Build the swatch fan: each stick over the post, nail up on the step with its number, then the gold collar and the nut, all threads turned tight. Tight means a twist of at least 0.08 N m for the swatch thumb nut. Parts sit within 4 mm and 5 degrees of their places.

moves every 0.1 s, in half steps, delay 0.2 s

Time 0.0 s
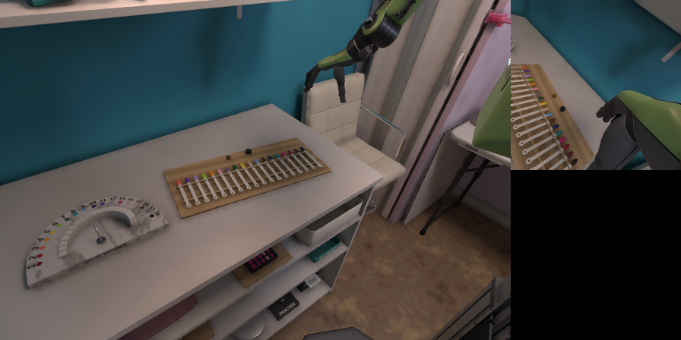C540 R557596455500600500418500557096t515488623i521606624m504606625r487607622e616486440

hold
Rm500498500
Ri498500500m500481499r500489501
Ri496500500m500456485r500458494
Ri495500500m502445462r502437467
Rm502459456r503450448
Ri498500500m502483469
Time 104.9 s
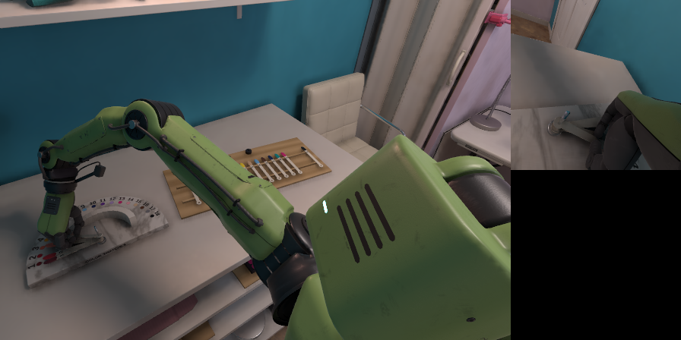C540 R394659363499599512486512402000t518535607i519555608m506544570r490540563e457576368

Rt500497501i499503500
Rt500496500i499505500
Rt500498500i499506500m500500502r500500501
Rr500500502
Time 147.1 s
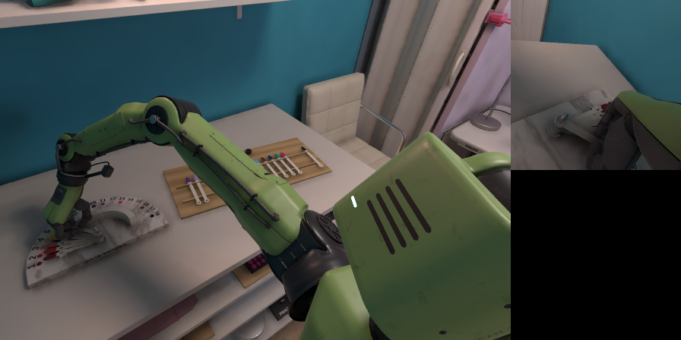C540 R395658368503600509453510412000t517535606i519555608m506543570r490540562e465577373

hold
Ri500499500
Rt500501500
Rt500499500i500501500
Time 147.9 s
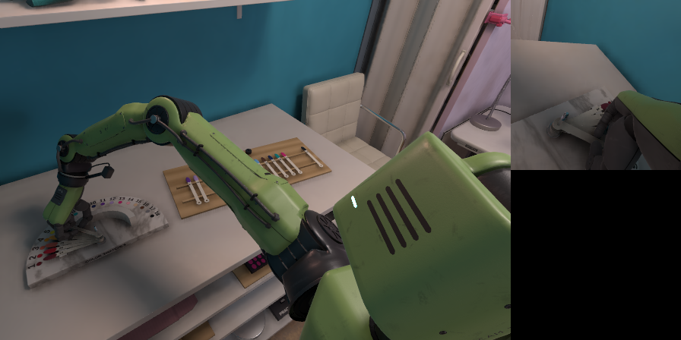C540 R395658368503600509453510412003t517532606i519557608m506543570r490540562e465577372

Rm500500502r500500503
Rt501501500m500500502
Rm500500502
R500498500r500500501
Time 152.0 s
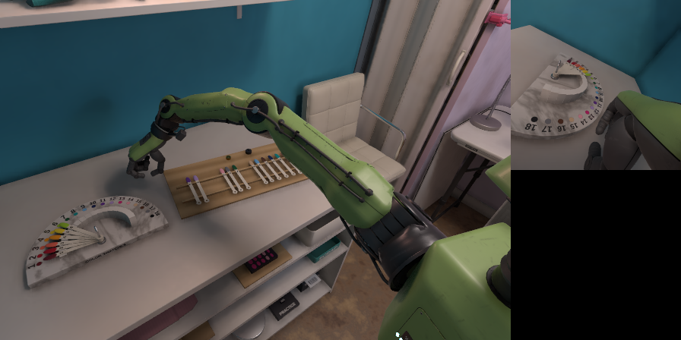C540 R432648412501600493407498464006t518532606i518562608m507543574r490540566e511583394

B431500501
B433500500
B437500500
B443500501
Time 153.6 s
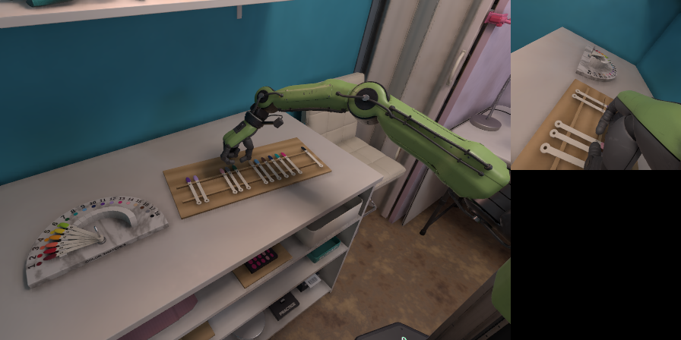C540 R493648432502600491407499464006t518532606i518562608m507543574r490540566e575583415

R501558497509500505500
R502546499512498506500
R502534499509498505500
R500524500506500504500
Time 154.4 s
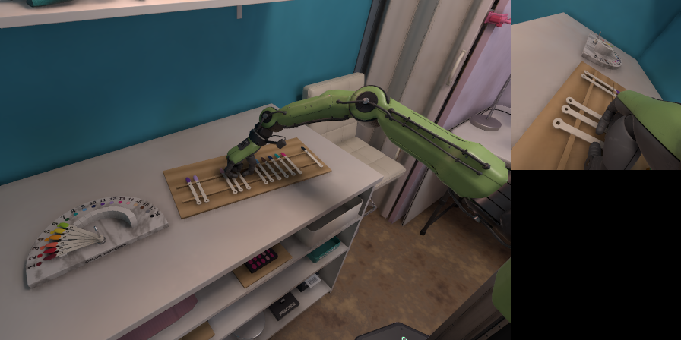C540 R495664433498600498406497466006t518532606i518562607m507543574r490540566e578587418

hold
hold
R500504500t500504500i500497501
Rt500505500i501496501
hold
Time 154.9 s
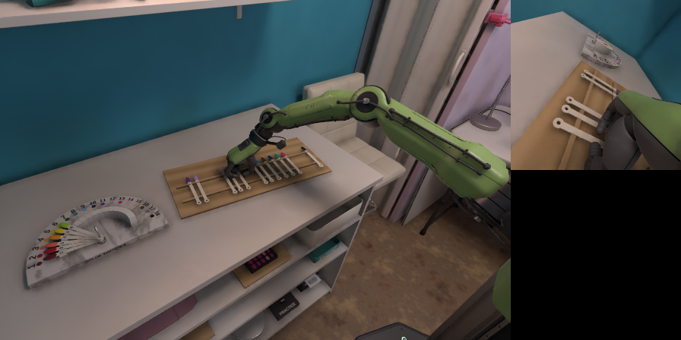C540 R495664433498600498406497467005t518532606i518561607m507543574r490540566e578587418

R502504499i501496501
Rt500499500i500498501
Rt500498499i500499499m500500499r500500499
R500504500m500500498r500500498
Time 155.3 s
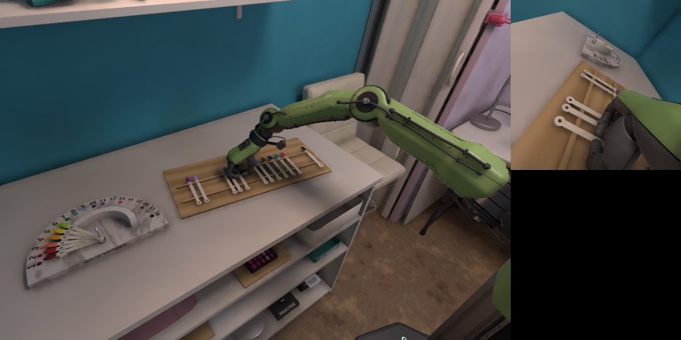C540 R495664433498600498406497467000t518536606i519557608m507543574r490540566e578587418

Rt500501499i500498499r500500497
Rt500502500m500500498
hold
hold
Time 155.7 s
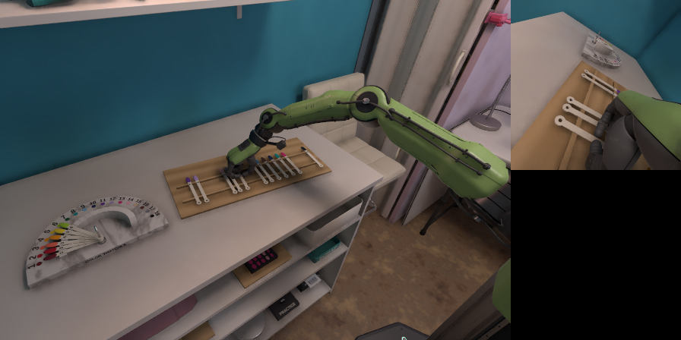C540 R495664433498600498406497467000t518535606i519556607m507543572r490540563e578587418

R500498500m500500499
R500492500499498498500
R500486500499496498500
R500478500497496499500
R500472500497494499500
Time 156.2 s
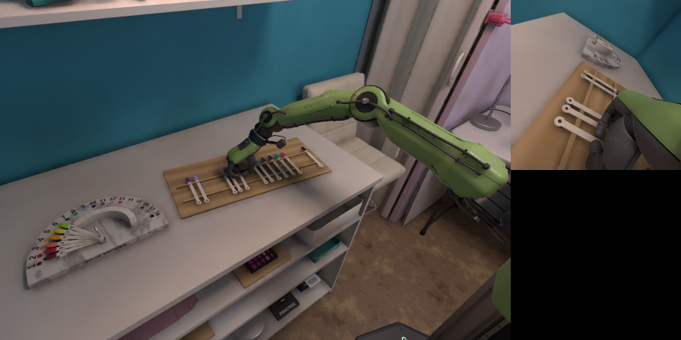C540 R495663433499600497406498465000t518535606i519556608m507543570r490540563e578587418

R500470500497494499500
R499480498
hold
hold
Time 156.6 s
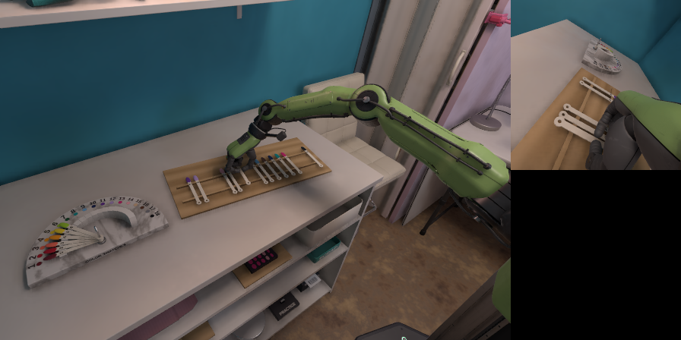C540 R495657433499600495407497462000t518535606i519556608m507543570r490540563e578586417

R502500499500500500500
R503498496500498500500
R504492485500486500500
R505482469501474502500
R506478462501468502500
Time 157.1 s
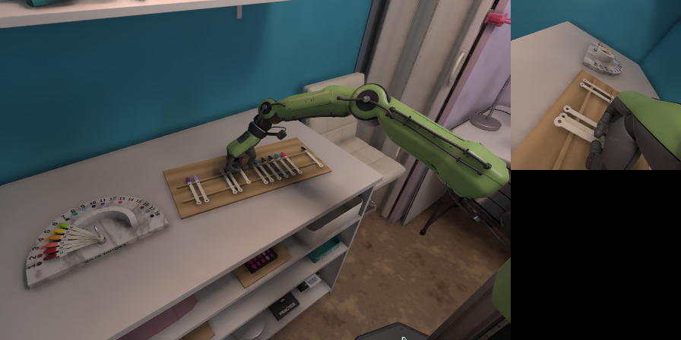C540 R495657432499600495409498458000t518535606i519556608m507543570r490540563e578585417

R508478461502468499500
R508478461502468499500
R508476461501466502500
R510478460501466502500
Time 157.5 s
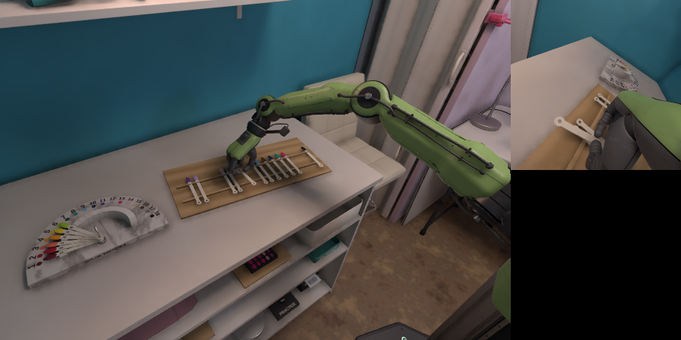C540 R497653425500600496419498441000t518535606i519556608m507543570r490540563e577583416

R510478462501468502500
R510478462501468502500
R510476462501468502500
R510476462501468502500
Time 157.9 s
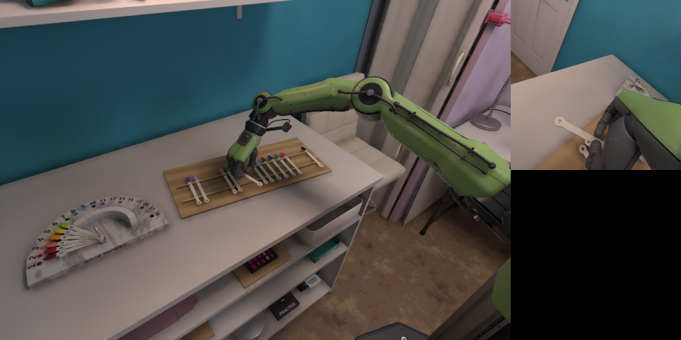C540 R499647416499600498439497421000t518535606i519556608m507543570r490540563e576579414

R511478463501470502500
R508488476500480500500
hold
hold
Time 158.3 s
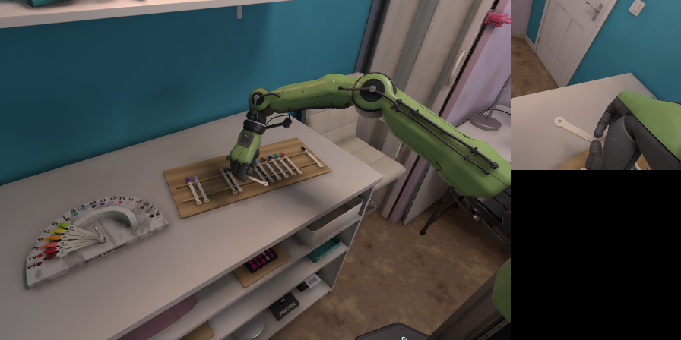C540 R501643409498600498456497410000t518535606i519556608m507543570r490540563e575576412

R500500500
hold
B505500500
B513500500
B523500500
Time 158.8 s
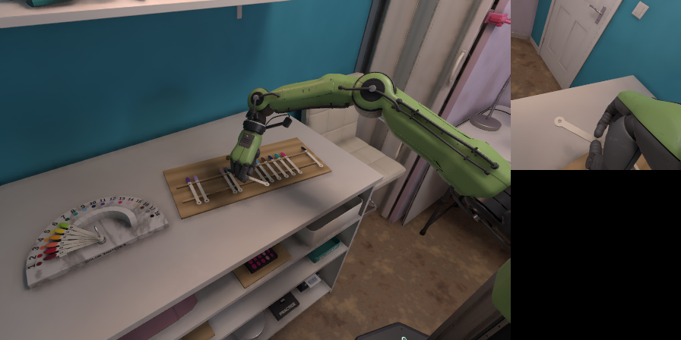C540 R501643409498600498456497410000t518535606i519556608m507543570r490540563e574576411

B532500500
B541500500
B549500500
B556500500
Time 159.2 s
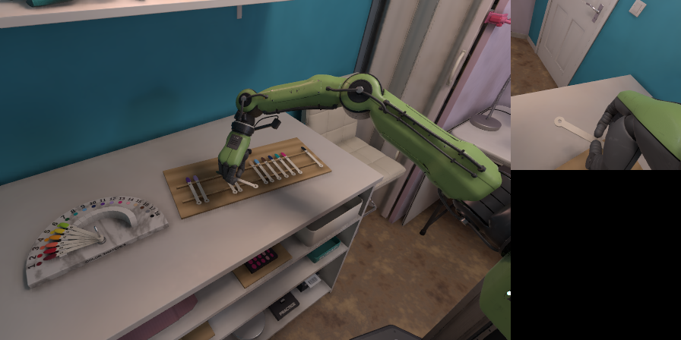C540 R488643405498600498456497410000t518535606i519556608m507543570r490540563e562576408

B561500500
B566500500
B569500499
B570500499
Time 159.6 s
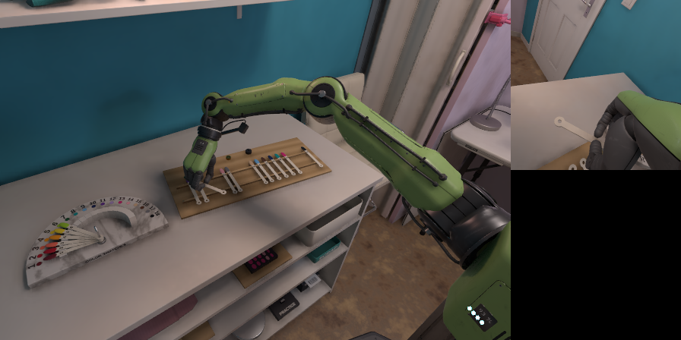C540 R464643397498600498456497410000t518535606i519556608m507543570r490540563e538576399

B570500500
B569500500
B567500500
B563500500
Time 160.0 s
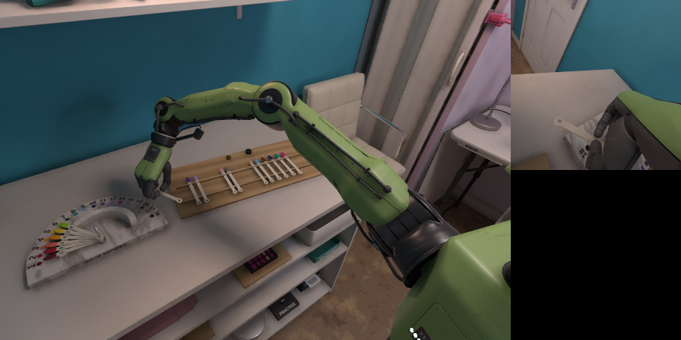C540 R436643387498600498456497410000t518535606i519556608m507543570r490540563e509576390

R500498500500500500500 B558500500
R503498501 B552500500
B544500500
B536500500
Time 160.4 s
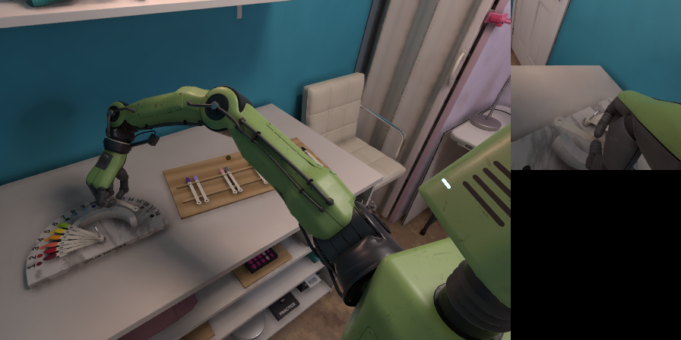C540 R414643380498600498456498410000t518535606i519556608m507543570r490540563e491576384

B527500500
B518500500
B508500500
hold
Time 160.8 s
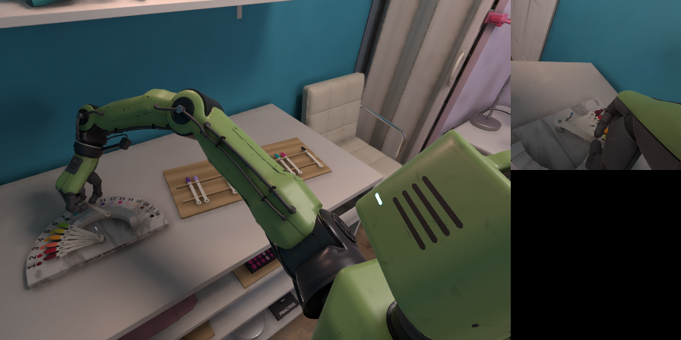C540 R400644376499600498456498410000t518535606i519556608m507543570r490540563e474576378

hold
R490506483500510500500 B500500500
R477514467502518499500
R480514472502514499500
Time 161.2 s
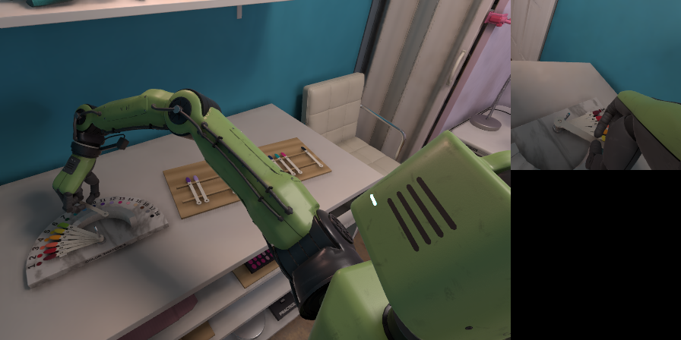C540 R399644374498600498453497412000t518535606i519556608m507543570r490540563e473576378

R492510488
R498508496501504502500
R499506498
R498506496
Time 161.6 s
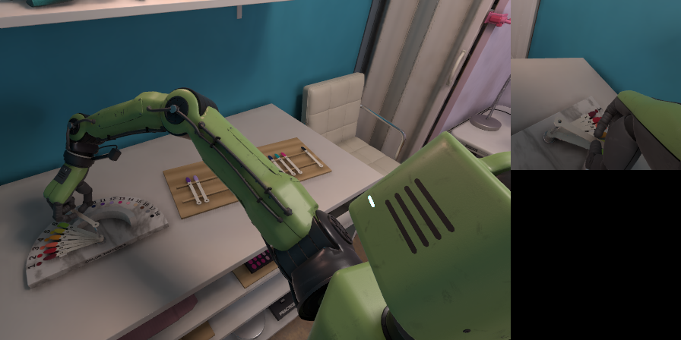C540 R396646371499600499448499415000t518535606i519556608m507543570r490540563e472575377

R498504496
R499506498500502500500
R500506500
R501508502
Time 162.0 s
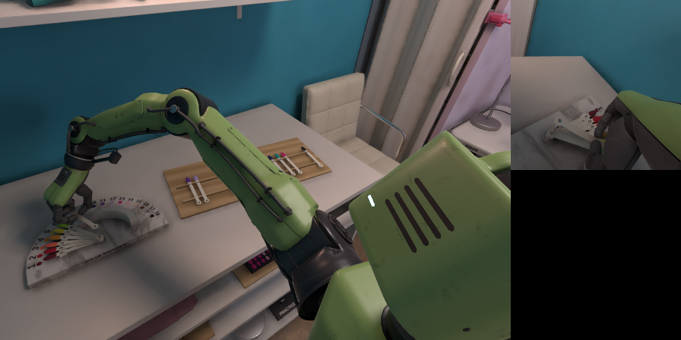C540 R396648370498600500446499416000t518535606i519556608m507543570r490540563e473575377

R500506500500500500500
R500504500
hold
R500500500500500500500
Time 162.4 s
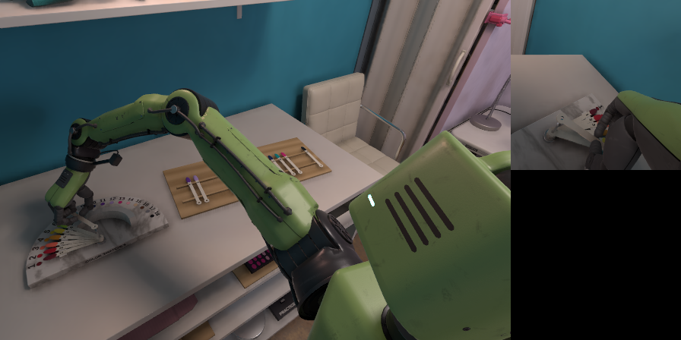C540 R396649370498600500446499416000t518535606i519556608m507543570r490540563e473576377

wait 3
R498500501
R496500502501502502500
R496502502
R499502503
R501502502
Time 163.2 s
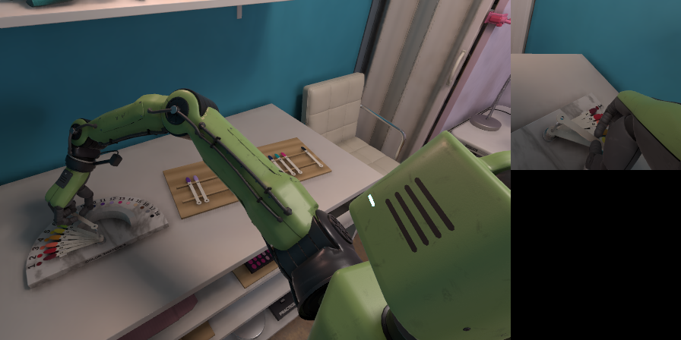C540 R396649371497600500445499416000t518535606i519556608m507543570r490540563e473576377

R501502502
R500504500
hold
R499502498500500500500
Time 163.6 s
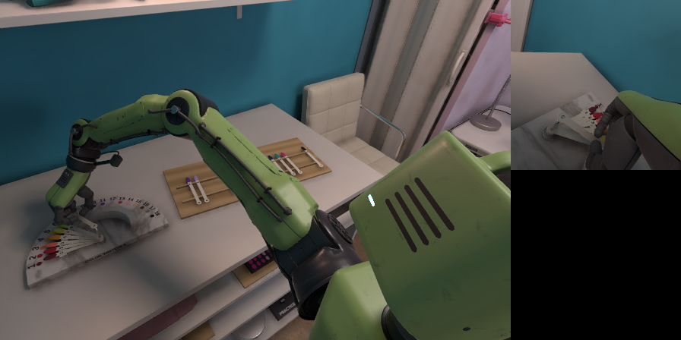C540 R396650371497600500445499416000t518535606i519556608m507543570r490540563e473576378

hold
hold
hold
R502500499
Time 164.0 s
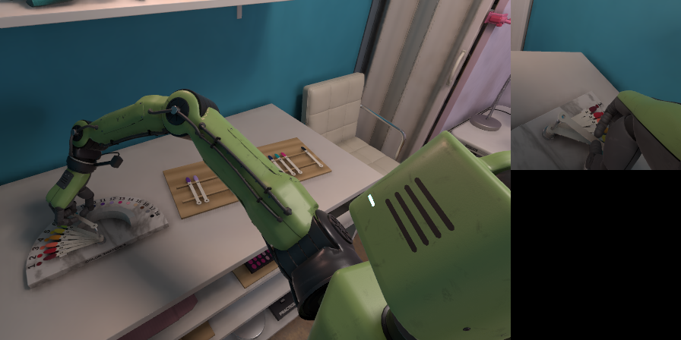C540 R396650371497600500445499417000t518535606i519556608m507543570r490540563e473576378

hold
R501500497
R501502497
hold
R502502499
R502504499
R500504500
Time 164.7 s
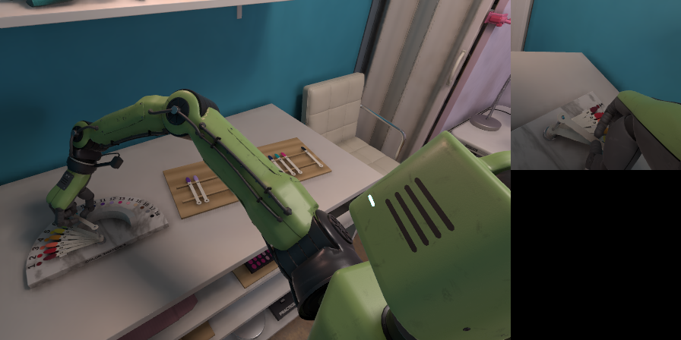C540 R396650371497600500445499416000t518535606i519556608m507543570r490540563e473576378

hold
hold
hold
R500506500499506498500
